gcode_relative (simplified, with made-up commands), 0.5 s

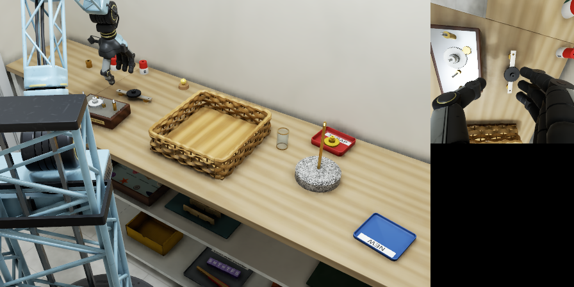R 750 -62 946, 15 -3 -99, 87 -47 15, 67, tips 0 -46 176, 30 44 178, 0 44 178, -30 44 178. Base. Camera -990 -424 1887, 80 -1 -60, -3 -100 -2

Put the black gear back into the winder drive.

G91 G1 X31.3 Y-36.1 Z-63.1 A1.1 B6.8 C0.3 S67.1
